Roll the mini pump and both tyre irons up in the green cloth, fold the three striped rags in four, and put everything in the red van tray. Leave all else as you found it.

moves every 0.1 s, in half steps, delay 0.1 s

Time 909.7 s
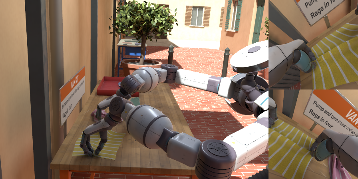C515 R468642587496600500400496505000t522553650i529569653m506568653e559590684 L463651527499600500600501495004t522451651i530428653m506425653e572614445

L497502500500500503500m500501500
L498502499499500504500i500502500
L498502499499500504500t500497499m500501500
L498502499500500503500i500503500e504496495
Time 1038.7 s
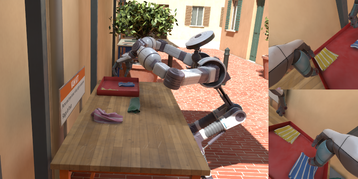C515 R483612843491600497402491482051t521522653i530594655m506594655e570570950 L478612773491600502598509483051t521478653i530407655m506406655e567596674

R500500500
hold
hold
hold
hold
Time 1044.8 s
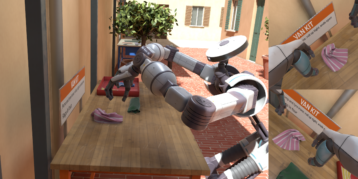C515 R487612682491600499402491482051t521522653i530594655m506594655e573570790 L482612612491600502598509483051t521478653i530406655m506406655e571596514

hold
hold
R492508491500494500500 L499504502
R483516476501486498500 L499506502500498500500
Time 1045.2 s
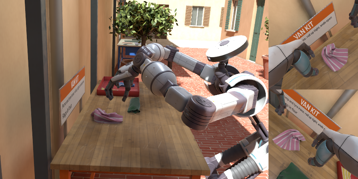C515 R486613682491600498402491480051t521522653i530594655m506594655e573570789 L482612613491600502598509483051t521478653i530406655m506406655e571596514

R476528463501478498500 L498512503500496497500
R469534455501474498500 L498516503500494497500
R466536456501470498500 L496516505500494497500
R469536458500470497500e471516472 L496514505500496497500
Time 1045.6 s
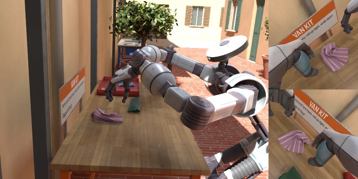C515 R480620673494600499408494462051t521522653i530594655m506594655e566574783 L482615613493600501599507487051t521478653i530406655m506406655e570597515

R473536461500470497500 L496514505500496497500
R474534465501470498500t500501500i500499500m500499500 L499514504500494497500
R476534469501470498500 L498514506500494497500
R478534470500470497500 L496516505500496497500
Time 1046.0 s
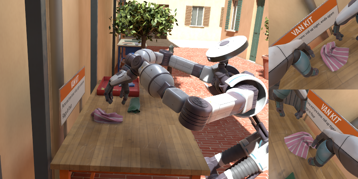C515 R474627665496600499419496442050t521523653i530593655m506593655e560578777 L481618614495600501599505491051t521478653i530406655m506406655e568598517

R481534472500470497500 L496516505500496497500
R483534476501470498500t500501500 L498516503500494497500
R486534482501470498500e480522477 L499516504500494497500
R488534486501470498500 L499516504
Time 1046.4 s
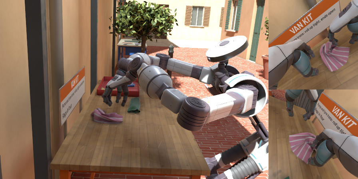C515 R471635660499600499435499424049t521523653i530593655m506593655e555585772 L481622615497600500600503495051t521478653i530406655m506406655e567599518

R491532488501474498500 L496514505500496497500
R495534491500480497500 L496516505500494497500
R495532493500488497500 L496516505500494497500
R497532495 L499514504
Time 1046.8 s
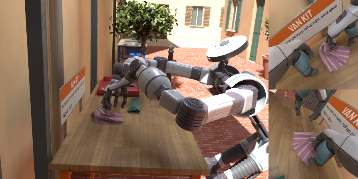C515 R469642657500600500447500415049t522523653i530593655m506593655e552591769 L480626616499600500600501498051t521478653i530406655m506406655e565600520

R498524496 L499510504500496500500
R500518500 L500508503500496500500e498494503
L499504502
hold
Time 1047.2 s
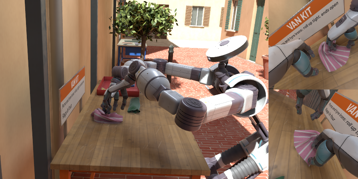C515 R469646657501600500447500415049t522524653i530593655m506593655e552593768 L480627617500600500600500500051t521478653i530406655m506406655e565599520

R500500500
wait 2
R500504500
R500506500
R500510500
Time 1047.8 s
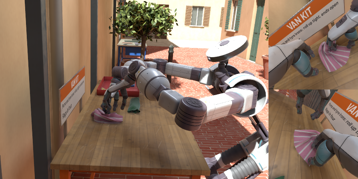C515 R469647657500600500447500415049t522524653i530593655m506593655e552593768 L480627617500600500600500500051t521478653i530406655m506406655e565600520

R502512501
R502516501e500500500
R500514503
R500510500
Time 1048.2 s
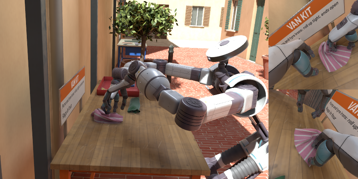C515 R469650657501600500447500415049t522524653i530593655m506593655e552594769 L480627617500600500600500500051t521478653i530406655m506406655e565599520

R500510500
hold
hold
Rt500501500i500497500m500499500
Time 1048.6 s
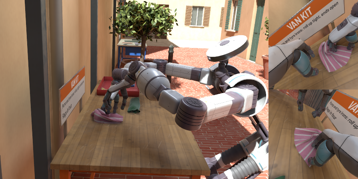C515 R469650657500600499447499415047t522524653i530591655m506592654e552594769 L480627617500600500600500500051t521478653i530406655m506406655e565599520

Rt500502500i500498500
R500508500t500506499i500496499
Rt500509499i500495499m500497500
hold
Rt500505499i500496499m500497500
R500508500t500504500i500497500m500497501
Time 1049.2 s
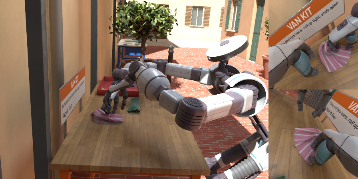C515 R469650657500600499447499415035t522532652i530586654m506589653e552594769 L480627617500600500600500500051t521478653i530406655m506406655e565599520

Rt500503500i500497500m500497500
R498506499m500497500
Rt500503500i500497500m500497501
Rm500497501
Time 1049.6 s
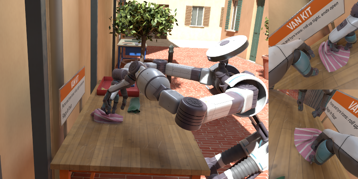C515 R469650657500600499447499415029t522535652i530583654m506586653e552594768 L480627617500600500600500500051t521478653i530406655m506406655e565599520

R500506500t500503500i500497500
R500508500t500503499i500497500m500497500
Rt500503499i500497500m500497500
R498508499t500503499
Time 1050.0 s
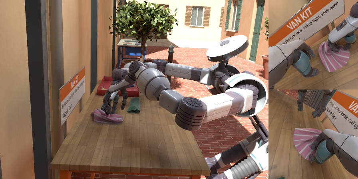C515 R469650656500600499447499415021t522539652i530579654m506582653e551594768 L480627617500600500600500500051t521478653i530406655m506406655e565599520

Rt500502500i500498500m500498501
hold
Rt500502500i500499500m500499501
Rt500502500i500498500m500498501
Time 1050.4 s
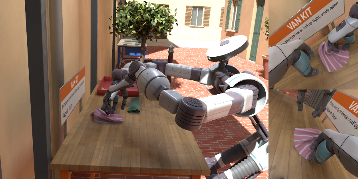C515 R469650656500600499447499415016t522541651i530577654m506580653e551594768 L480627617500600500600500500051t521478653i530406655m506406655e565599520

Rt500502500
Rt500502500i500498500
Rt500502500i500498499m500499500
Rt499495502i500502501m500501501
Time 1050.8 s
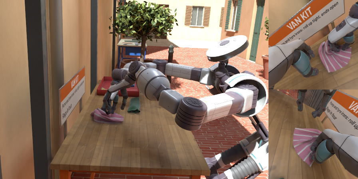C515 R469650656500600499447499415011t522544651i530574653m506577653e551594768 L480627617500600500600500500051t521478653i530406655m506406655e565599520

R500508503500500500500t499496501i500502501
Rt500501500i500499500m500500501
R500508503497500500500t501508498i500495499m500498500
R500508503497500500500t501509498i500494499
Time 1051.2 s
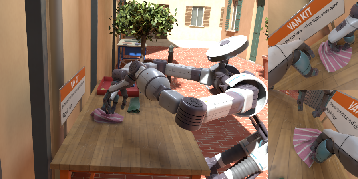C515 R469650656499600498448498415010t522544652i530574654m506576653e552595769 L480627617500600500600500500051t521478653i530406655m506406655e565599520

R500508503497500500500t500507498i500495499m500498500
R502506501496500502500t500504499m500498500
R502506501496500502500t500503499i500498499
R500506503497500500500i500498499
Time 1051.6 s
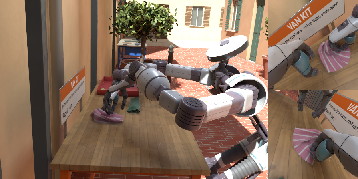C515 R469651656497600496448495415001t522550650i530570653m506573652e553596770 L480627617500600500600500500051t521478653i530406655m506406655e565599520

R500506503497500500500m500499501
R500506503496500502500
R502506504496500502500i500497500
R502506504494502501500
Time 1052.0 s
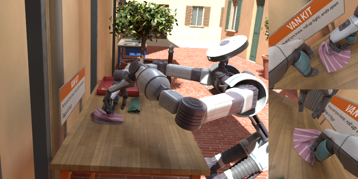C515 R469651657495600493448491415000t522550650i530570653m506573653e554597772 L480627617500600500600500500051t521478653i530406655m506406655e565599520

Rt500503499m500499500
R500508500497500500500i499497499
hold
hold
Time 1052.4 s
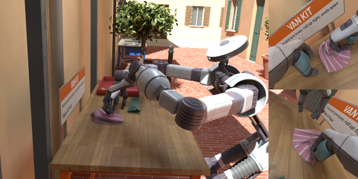C515 R469651657494599491448489416000t522551650i529569653m506571653e554598773 L480627617500600500600500500051t521478653i530406655m506406655e565599520

hold
Rt501508498i500494498m500498500
Rt501509497i500493497
Rm500498499
Rt501509497i500492497m500498499
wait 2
R500504500
hold
R500500500
R500494500
R500490500
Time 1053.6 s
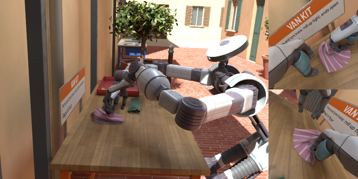C515 R469650657494599491448489415000t522552650i530569653m506570652e554598773 L480627617500600500600500500051t521478653i530406655m506406655e565599520

R500488500
R502486501500502500500
R502486501501504498500e502482501
R502484501501506498500
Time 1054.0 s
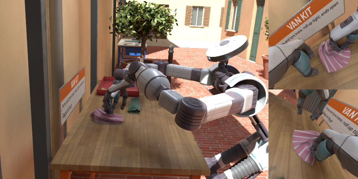C515 R469647657495599491446490416000t522552650i530569653m506570652e555596773 L480627617500600500600500500051t521478653i530406655m506406655e565599520

R503480502500506500500
R506482505502506501500
R505480507503506500500
R508478506501506498500
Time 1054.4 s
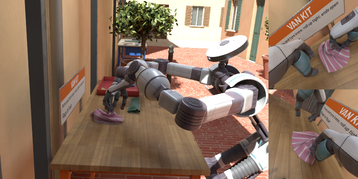C515 R470643658494600492442490419000t522552650i530569653m506570652e555593774 L480627617500600500600500500051t521478653i530406655m506406655e565599520

R508478506501506498500
R506482505501506498500
R505486504
hold
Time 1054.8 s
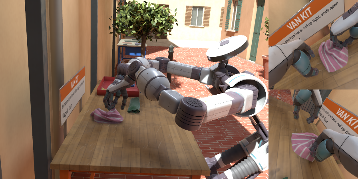C515 R471639659495600493439491421000t522552650i530569653m506569652e556590775 L480627617500600500600500500051t521478653i530406655m506406655e565599520

hold
hold
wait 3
R502492501500504500500
R503484505500506500500
